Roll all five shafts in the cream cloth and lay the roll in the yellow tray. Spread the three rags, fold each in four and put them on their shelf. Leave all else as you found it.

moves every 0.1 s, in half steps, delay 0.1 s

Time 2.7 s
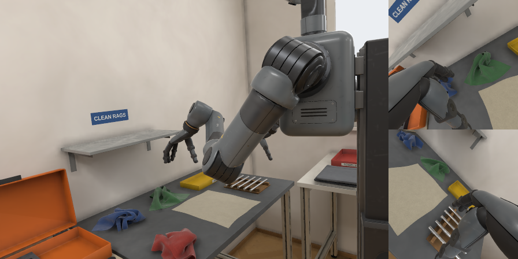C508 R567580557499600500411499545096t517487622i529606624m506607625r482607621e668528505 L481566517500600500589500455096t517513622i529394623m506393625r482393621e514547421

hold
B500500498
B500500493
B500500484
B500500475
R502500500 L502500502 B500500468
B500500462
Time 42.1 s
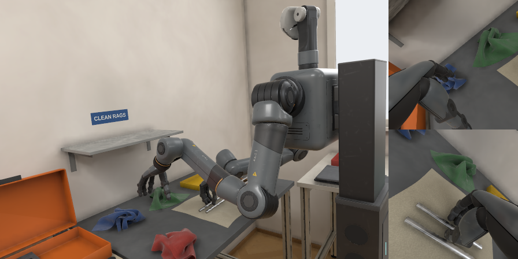C508 R507620537505600496422506563018t517530623i525565625m506564624r486564621e610573552 L455594497500600500578500438096t517513622i529394623m506393625r482393621e537577425

R506446506500500502500i500499500
R515436515502500504500
R539454536504500506500
R560478555506500508500e570496537
R569494563508500508500
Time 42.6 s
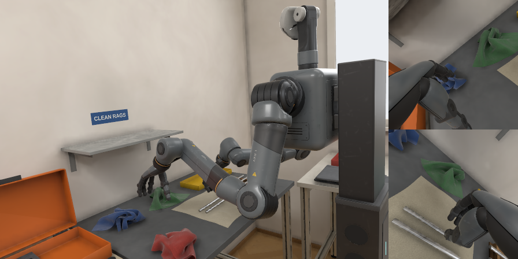C508 R514608545500600499422500563018t517530623i525564625m506564624r486564621e620573558 L455594496500600501578500438096t517513622i529394623m506393625r482393621e537577425

R569500567508500508500
R569502565510500510500
R569500563510500510500
R569500565508502508500e591468524
R569500565508502508500e589462522
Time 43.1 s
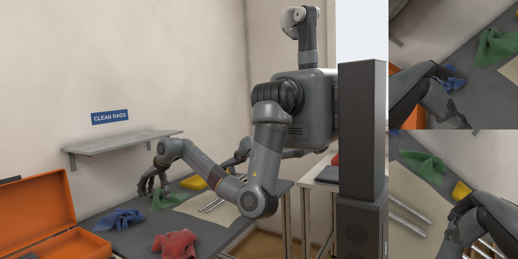C508 R533608563491599507423488563018t517530623i525564625m506564624r486564621e645567565 L455594497500600501578500438096t517513622i529394623m506393625r482393621e537577425

R569500565508500510500e589458514
R569500565510500510500e588454508
R569500565510502510500
R567502563508500510500
R556518552506500508500
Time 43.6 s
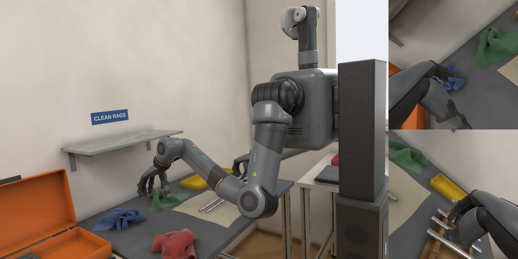C508 R553608583480597515425475561018t517530623i525564625m506564624r486564621e668555566 L456594497500600500578500438096t517513622i529394623m506393625r482393621e537577425

R542534540506500504500
R523538523504502502500
R506532508
R500526498500500500500
R500518498
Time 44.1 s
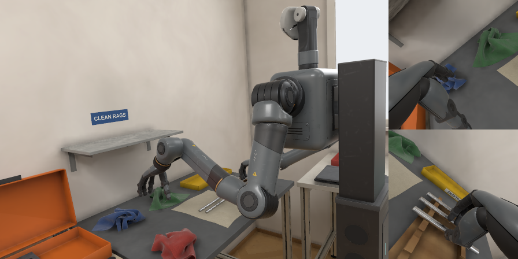C508 R557616587478596517426472561018t517530623i525564625m506564624r486564621e673554562 L455594497500600500578500438096t517513622i529394623m506393625r482393621e537577425

R500514500e496502500
R500512500t500501500e496502502
R500510500
R500508500
hold
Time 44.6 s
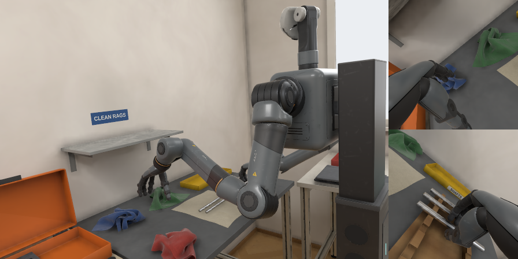C508 R557619587478596517426472561017t517530623i525564625m506564624r486564621e672555562 L455594497500600500578500438096t517513622i529394623m506393625r482393621e537577425

hold
Rt500503500i499494499m500496500r500495500
hold
Rt500503500i500495500m500495500r500494500
Rt500498500i500497500m500495500r501494500
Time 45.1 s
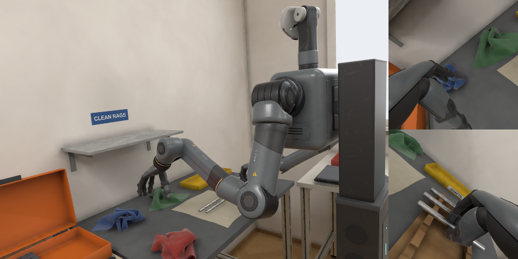C508 R557619587478596517426472561010t517532623i525559624m506560624r486559621e672555562 L456594497500600500578500438096t517513622i529394623m506393625r482393621e537577425

Ri500501500m500495500r501494500
Rm500495500r500500499
Rt500504499i500498499m500499499r500498499
Rt501516496i499491497m500498498r500497499
Rt503525491i499486495m500495497r500497499
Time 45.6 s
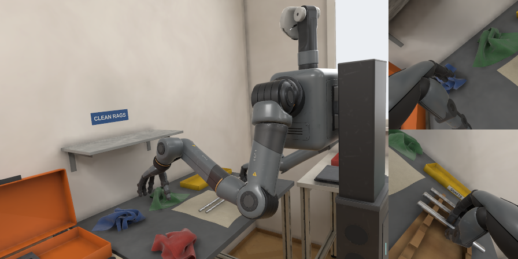C508 R557619587478596517426472561008t517532623i524557624m506556624r487556621e672555562 L456594497500600500578500438096t517513622i529394623m506393625r482393621e537577425

Rt503527489i499486494m500493496r500495498
Rm500492497
Rt503525490i499486495
hold
Rm500493496
hold
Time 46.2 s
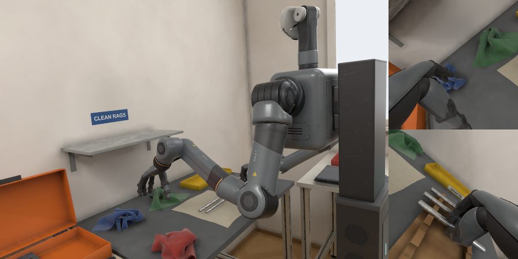C508 R557619587478596517426472561006t517534623i524556624m506556624r487556621e672555562 L456594497500600500578500438096t517513622i529394623m506393625r482393621e537577425

R500494500
R500480500
R498462500
R496448498
R483446487498500498500
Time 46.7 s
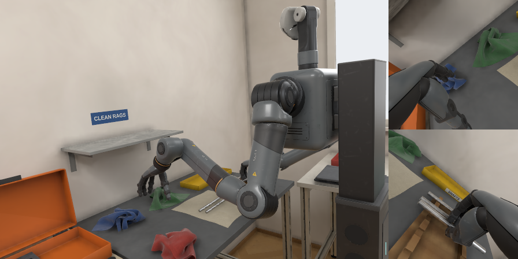C508 R556611586479596517426473561006t517534623i524556624m506556624r487555621e673553564 L456594497500600500578500438096t517513622i529394623m506393625r482393621e537577425

R461456470496500496500
R440472455494500492500e441530522
R426488445492500490500e419544517
R418498440492500490500e408550506
R419500438490500490500e400548498
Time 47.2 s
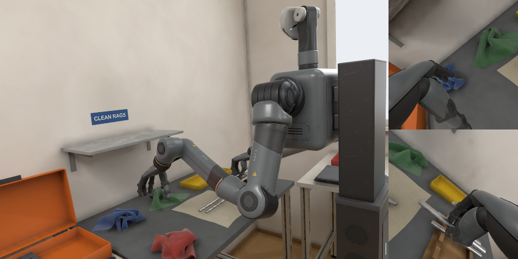C508 R541606574485598512424481562006t517534623i524556624m506556624r487555621e656561568 L455594497500600500578500438096t517513622i529394623m506393625r482393621e537577425

R421500439490500490500e398542494
R421500439492500490500e398534490
R420500441492498490500i499485493m500494497
R418500440490498490500
R421500439490500490500
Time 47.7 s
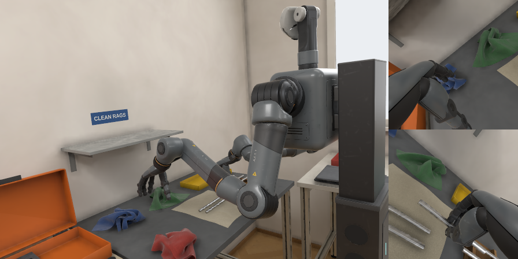C508 R519607557496600503422495563006t517534623i524556624m506556624r487555621e628570564 L455594497500600500578500438096t517513622i529394623m506393625r482393621e537577425

R421498439492500490500
R426504445492500492500e409496474
R436516451492500494500
R455528466494500496500
R479540483498500498500
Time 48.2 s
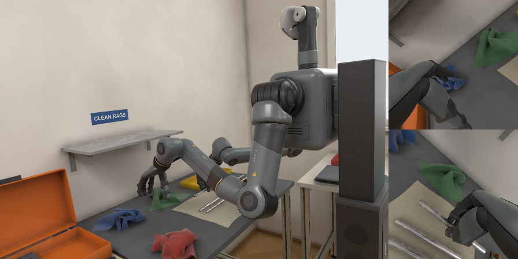C508 R501611543504600496422506563006t517534623i524556624m506556624r487555621e605570556 L455594497500600500578500438096t517513622i529394623m506393625r482393621e537577425

R494542496
R502534500
R502522502
R500516502
R500512500
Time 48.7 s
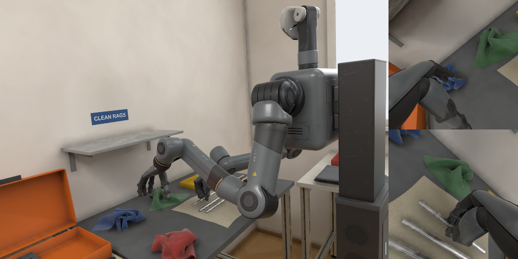C508 R500619543505600497422506563006t517534623i524556624m506556624r487555621e605570554 L455594497500600500578500438096t517513622i529394623m506393625r482393621e537577425

R502510500
R502506500
R500504500
R500504500
hold
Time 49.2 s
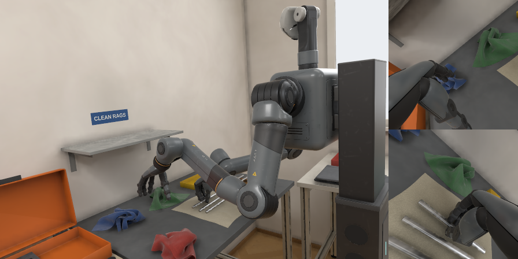C508 R500621543504600497422506563006t517534623i524556624m506556624r487555621e605571554 L455594497500600500578500438096t517513622i529394623m506393625r482393621e537577425

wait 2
Rt502513496i499492497m500497499r500498499
Rt500501500i500499500m500499500r500499500
Rt500499500i500501500m500501500r500501500
Rt500499500i500501500m500502500r500502500
Rt500499499i500502499m500503499r500503500
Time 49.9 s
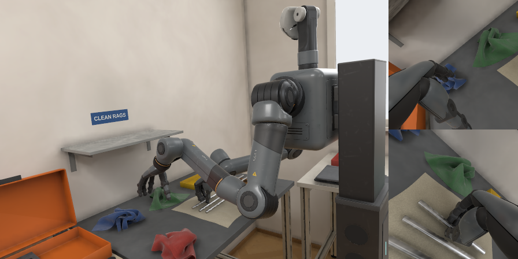C508 R500621543504600497422506563010t517531623i524557625m506557624r487556621e605571554 L455594497500600500578500438096t517513622i529394623m506393625r482393621e537577425

Rt500498500i500502500m500503500r500503500
Rt500498500i500503500r500503500
Rt500499500i500504500m500504500r499506500
Ri500503500
Rm500503500
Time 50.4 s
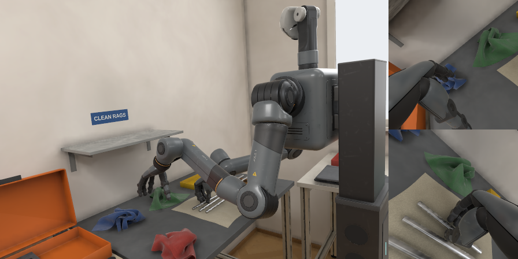C508 R500621543504600497422506563016t517529623i525562624m506562624r486563621e605571554 L455594497500600500578500438096t517513622i529394623m506393625r482393621e537577425

Ri500501501
Rt500500501
hold
R500490500
R500472500i500501500
R506452506e503494516
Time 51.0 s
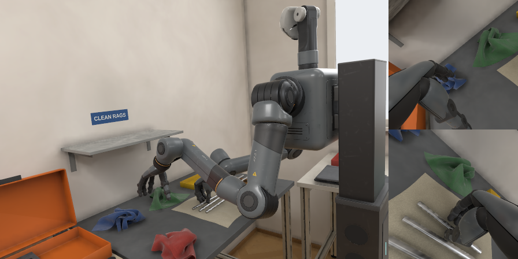C508 R501620543504600497422506563017t517529624i525563625m506564624r486564621e605571554 L455594497500600500578500438096t517513622i529394623m506393625r482393621e537577425

R517436517502500502500e515494525
R537444534504500506500e539498532
R558470554506500508500
R573492569510500510500
R577500573510500510500
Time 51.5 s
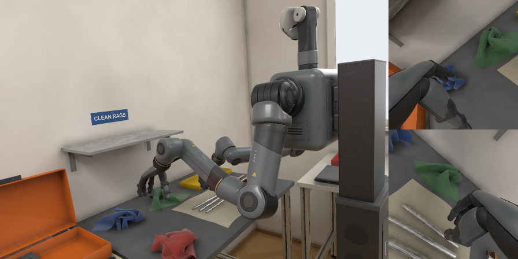C508 R510608552499600500422499563018t517530624i525564625m506564624r486564621e620570562 L455594497500600500578500438096t517513622i529394623m506393625r482393621e537577425

R575500571510500510500
R575500571510500510500e597478528
R575500571510500510500e597470524
R575500571510500510500e595466516
R575500571510502510500e594462510
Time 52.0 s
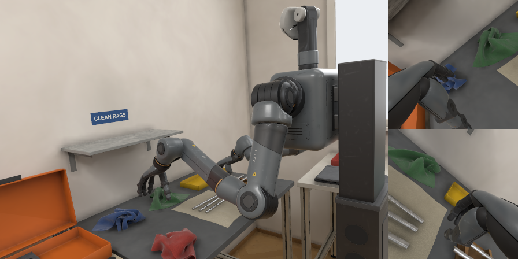C508 R532607574487599510423484562018t517530624i525564625m506564624r486564621e647564569 L455594497500600500578500438096t517513622i529394623m506393625r482393621e537577425

R575500571510502510500
R569508567508500510500
R560522557508500508500
R542532540506500506500
R519538519
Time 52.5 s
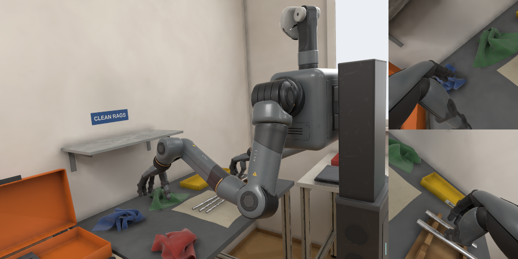C508 R548610590479596517425473561018t517530624i525564625m506564624r486564621e666556567 L456593497500600500578500438096t517513622i529394623m506393625r482393621e537577425

R504534502
R498524498
R500516500
R500512500
R500512500
